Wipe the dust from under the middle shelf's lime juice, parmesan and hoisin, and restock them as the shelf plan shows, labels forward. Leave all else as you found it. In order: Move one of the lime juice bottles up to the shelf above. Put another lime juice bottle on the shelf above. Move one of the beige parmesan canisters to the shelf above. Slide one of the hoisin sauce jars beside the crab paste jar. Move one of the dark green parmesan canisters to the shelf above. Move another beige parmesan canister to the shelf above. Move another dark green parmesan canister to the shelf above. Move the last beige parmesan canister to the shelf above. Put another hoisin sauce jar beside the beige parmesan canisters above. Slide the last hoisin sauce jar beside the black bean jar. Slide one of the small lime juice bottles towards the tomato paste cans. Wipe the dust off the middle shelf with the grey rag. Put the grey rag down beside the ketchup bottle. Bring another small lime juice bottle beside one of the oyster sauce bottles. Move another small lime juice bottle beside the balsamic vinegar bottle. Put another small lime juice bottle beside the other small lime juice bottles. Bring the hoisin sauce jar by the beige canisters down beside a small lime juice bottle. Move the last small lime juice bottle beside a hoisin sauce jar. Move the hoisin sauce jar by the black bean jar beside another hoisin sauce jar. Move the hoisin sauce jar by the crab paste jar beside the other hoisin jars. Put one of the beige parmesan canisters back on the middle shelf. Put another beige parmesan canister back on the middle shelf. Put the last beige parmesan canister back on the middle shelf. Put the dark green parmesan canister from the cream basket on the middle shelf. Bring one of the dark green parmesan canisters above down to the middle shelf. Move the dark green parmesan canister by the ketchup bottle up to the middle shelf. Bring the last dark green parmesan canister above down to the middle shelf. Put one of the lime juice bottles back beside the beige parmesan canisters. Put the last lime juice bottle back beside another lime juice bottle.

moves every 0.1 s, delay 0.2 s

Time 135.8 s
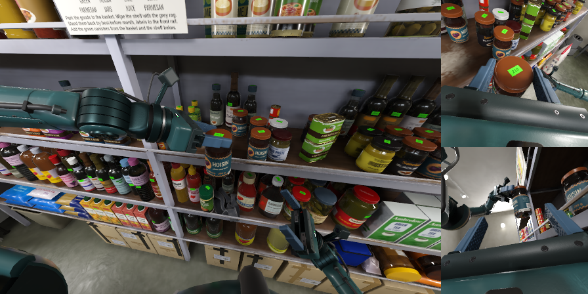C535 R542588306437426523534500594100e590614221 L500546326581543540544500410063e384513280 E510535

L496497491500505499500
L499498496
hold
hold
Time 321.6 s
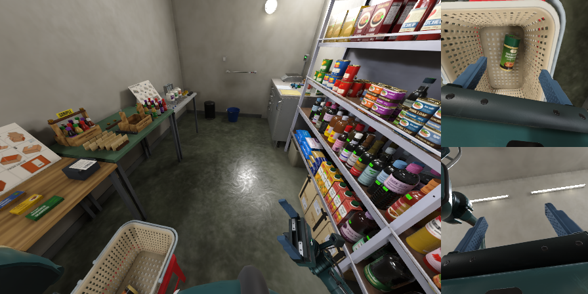C535 R542597305437426522533500594100e587615222 L377680266500600500410500544091e370551260 E510535

hold
R500504500e500504500 L500504500e500504498
R500510500e500510500 L500510500e500510498
R500516500e500516500 L500516499e500516499
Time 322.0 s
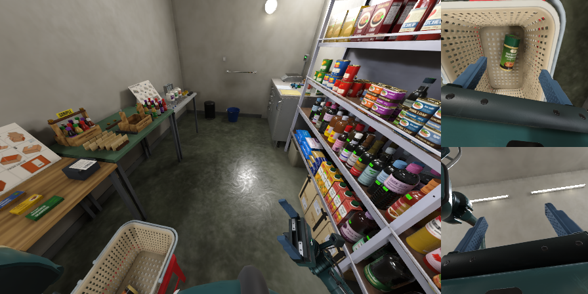C535 R542597305437426522533500594100e587615222 L377680267500600500410500544091e370551260 E510535

R500521500e499520501 L500521501e500521501
R500526500e498521501 L500526499e501525504
R500523500e499520501 L500524500e501523503
R500520500e500519501 L501520500e500520501
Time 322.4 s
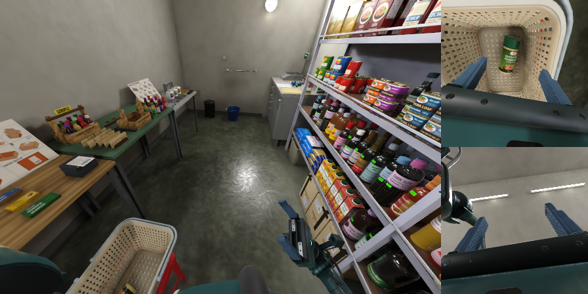C535 R542598305437426522533500594100e587615222 L377681266500600500410500544091e370552261 E510535

R500519500e500519500 L500519500e500519500
R500518500e500519500 L500518500e500518499
R500518500e500519500 L500518500e500518499
R500518500e500519500 L500518500e500518500
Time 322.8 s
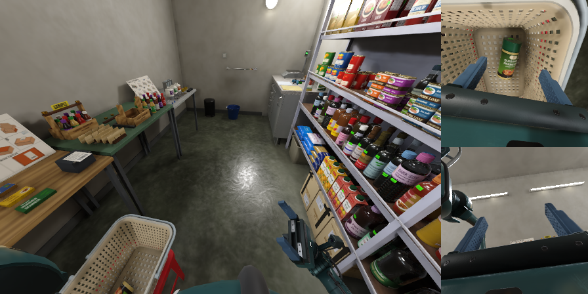C535 R542599305437426522533500594100e587615222 L377682266500600500410500544091e370552261 E510535

R500519500e501519500 L500519500e500519500
R500519500e501520500 L501519500e500519499
R500520500e500521500 L500521499e500520500
R500520500e500521500 L500521500e500521500
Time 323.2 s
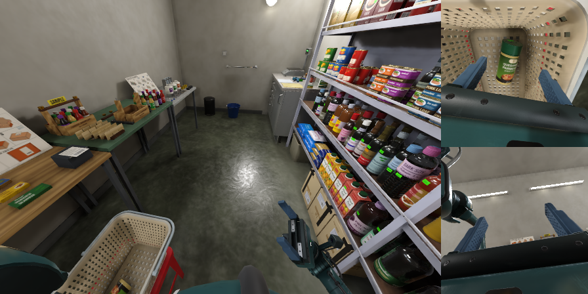C535 R542598305437426522533500594100e587615222 L377682266500600500410500544091e370552261 E510535

R500518500e501520499 L500517500e499517498
R500511500e502517498 L500511500e498511495
R500504500
hold
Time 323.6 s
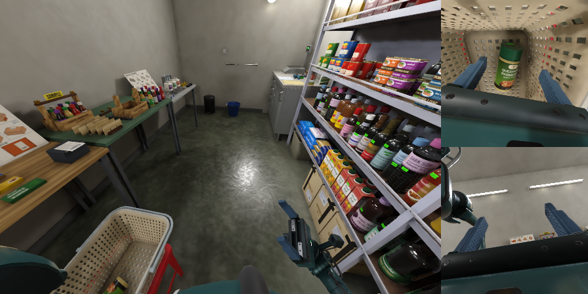C535 R542597305437426522533500594100e587615222 L377680267500600500410500544091e370551260 E510535

hold
L500501500
R500501500
L500502501
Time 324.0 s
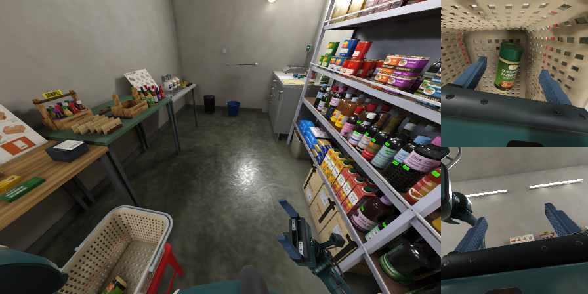C535 R542597305437426522533500594100e587615222 L377680266500600500410500544091e369551260 E510535

L504508506
L507515512
L510520517
L511523520
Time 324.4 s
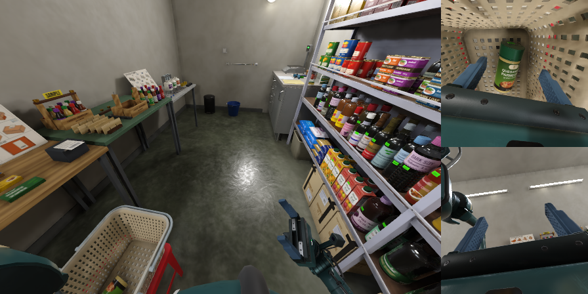C535 R542597305437426522533500594100e587615222 L379683269500600500410500544091e370554262 E510535

L512524520
L512524520500501500500
L512525520
L511525519
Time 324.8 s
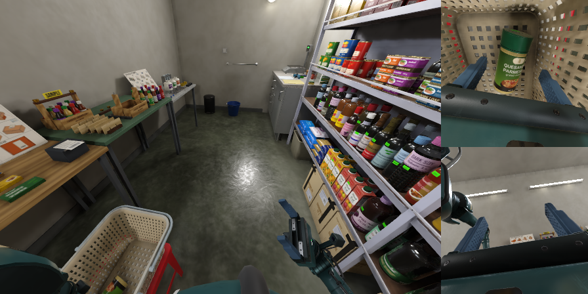C535 R542597305437426522533500594100e587615222 L384695279500600500411500545091e375565271 E510535

L509527515
L506530510
L503528504
L500522501
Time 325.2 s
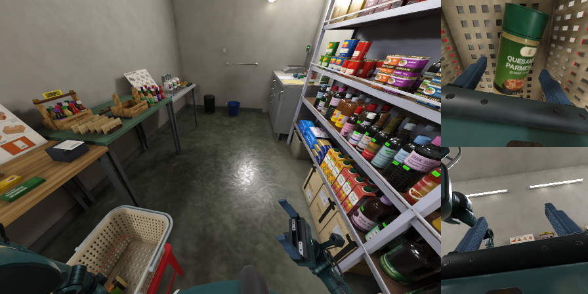C535 R542597305437426522533500594100e587615222 L388706285500600500411500545091e384577279 E510535

L499512501
L500504501
hold
L500500500500500500460
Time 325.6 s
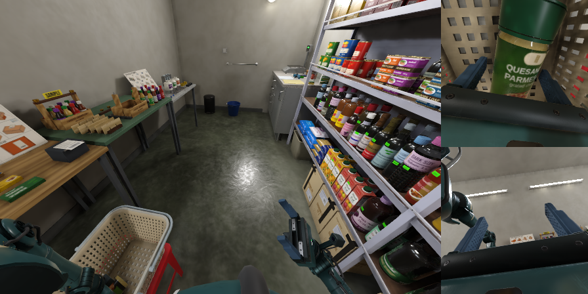C535 R542597305437426522533500594100e587615222 L388713285500600500411500545091e390583281 E510535

L499500500500500500460
L500500500500500500460
L500500500500500500460
L500500500500500500460
L499500500500500500460
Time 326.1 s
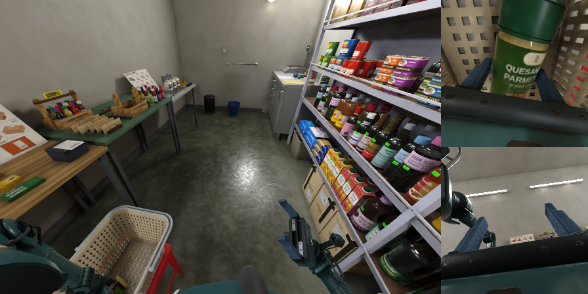C535 R542597305437426522533500594100e587615222 L388713285500600500411500545068e390583281 E510535

L500500500500500500490
L500500500500500500490
L500500500500500500490
hold
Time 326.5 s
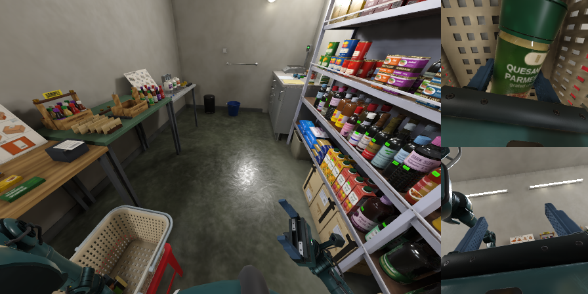C535 R542597305437426522533500594100e587615222 L388713285500600500411500545065e390583281 E510535

hold
hold
hold
hold
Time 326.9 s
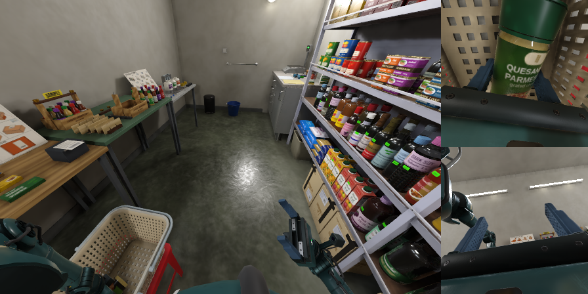C535 R542597305437426522533500594100e587615222 L388713285500600500411500545065e390583281 E510535

L500490500
L500480500
L499469500
L500460500
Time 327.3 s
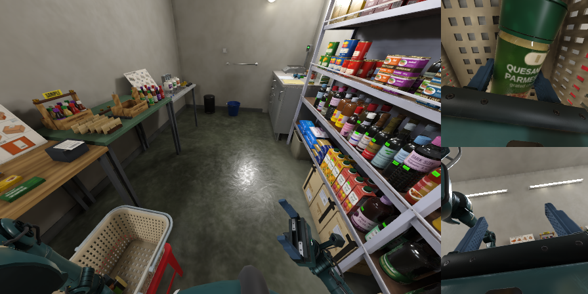C535 R542597305437426522533500594100e587615222 L388710285500600500411500545065e386579279 E510535

L500457499
L501460499
L501469499
L501478499
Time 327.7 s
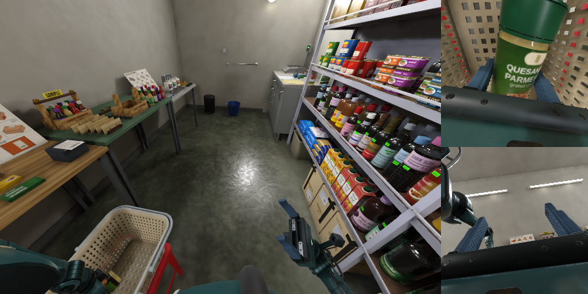C535 R542597305437426522533500594100e587615222 L388693285500600500411500545065e376563273 E510535

L501489499
L500496500
hold
hold
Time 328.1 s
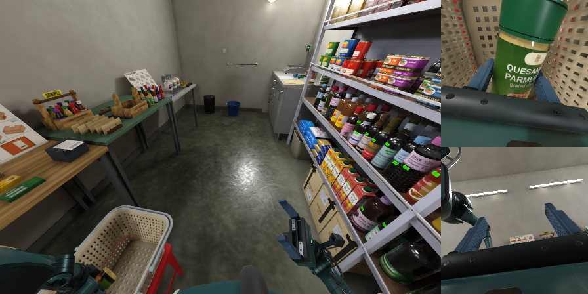C535 R542597305437426522533500594100e587615222 L388685285500600500411500545065e374558270 E510535

hold
hold
R500499500 L500499500
R500495500e500495500 L500495500e500495499
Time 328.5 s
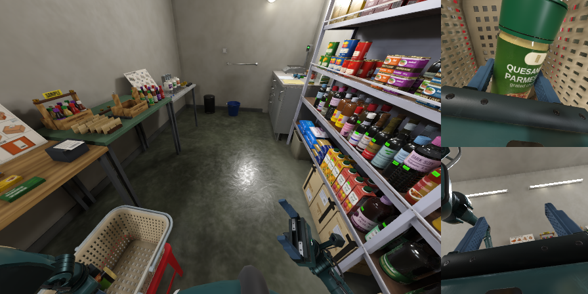C535 R542597305437426522533500594100e587615222 L388685285500600500411500545065e374558270 E510535

R500489500e500488500 L500488500e500488499
R500482500e500482500 L500481499e500481500
R500477500e501480499 L500476500e499477499
R500475500e501479498 L500474500e498475496
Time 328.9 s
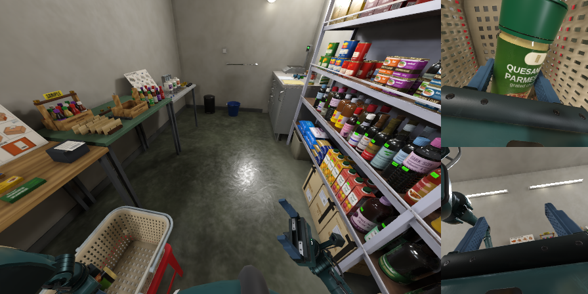C535 R542596305437426522533500594100e587614222 L388685285500600500411500545065e373556270 E510535

R501478499e501479499 L500477500e499478498
R501479500e500479499 L501478500e500479499
R500479500e500480500 L501478500e500479500
R500480500e500480500 L500479500e500479500
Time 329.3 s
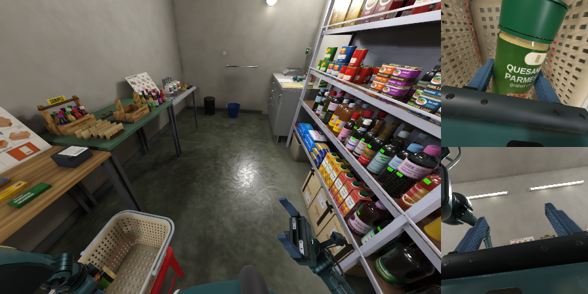C535 R542595305437426522533500594100e588614221 L388683285500600500411500545065e373555269 E510535

R500481500e500480500 L500480500e500480500
R500481500e500480500 L500481500e500481500
R500481500e500480500 L500480500e500480500
R500480500e500480500 L500479500e500479500
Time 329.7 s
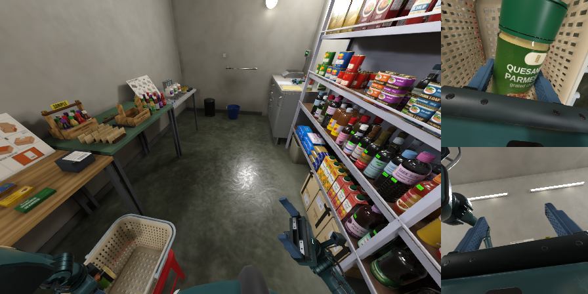C535 R542595305437426522533500594100e588614221 L388683285500600500411500545065e373555269 E510535

R500480500e500480500 L500480500e500480500
R500482500e499480500 L500481500e500481501
R500486500e498480501 L500485500e502484503
R500492500e499487501 L500491500e502491504
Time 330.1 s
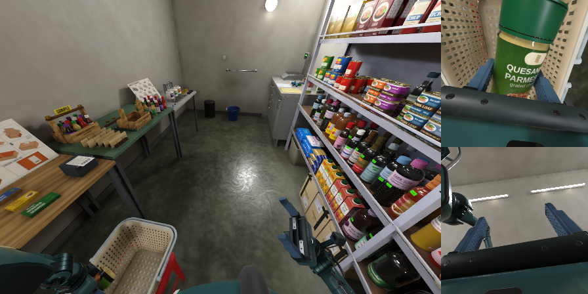C535 R542595305437426522533500594100e588614221 L388683285500600500411500545065e373556269 E510535

Re500496501
L500498500
hold
hold
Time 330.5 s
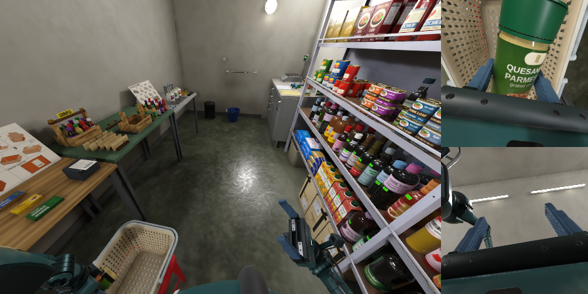C535 R542597305437426522533500594100e587615222 L388685285500600500411500545065e374558270 E510535

hold
hold
hold
hold
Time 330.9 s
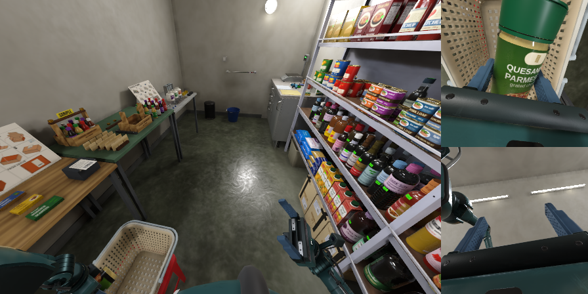C535 R542597305437426522533500594100e587615222 L388685285500600500411500545065e374558270 E510535

L502499500
L510499501500498498500
L520499503500495495500
L531498505500492491500
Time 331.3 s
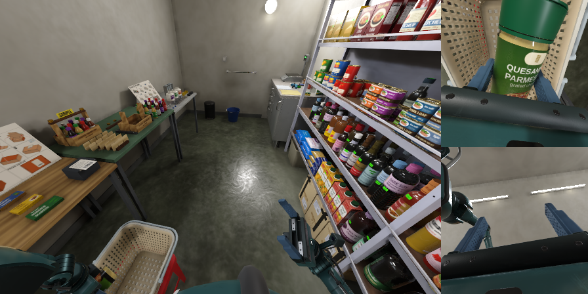C535 R542597305437426522533500594100e588615222 L389685285501600500410501544065e374558270 E510535

L541497507501490488500
L546495508501489487500
L547493507500488487500
L547491508499488487500
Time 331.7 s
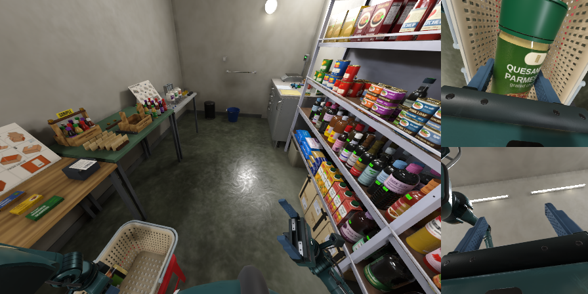C535 R542597305437426522533500594100e588615222 L404684288515599502406514532065e375560272 E510535

L546490507498488486500
L545489507498488486500
L544488506498488487500
L544485505498488486500
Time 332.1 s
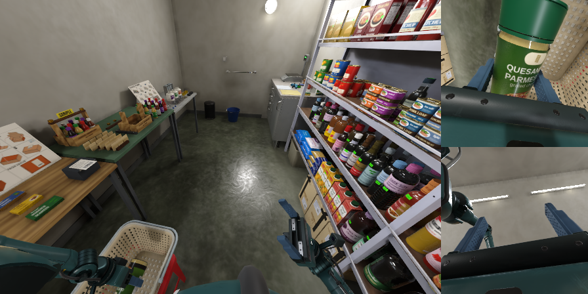C535 R542597305437426522533500594100e587615222 L424681291534594505407533514065e376562275 E510535

L542483506497488486500
L541483506496488487500
L541482506496489487500
L539480505496489486500
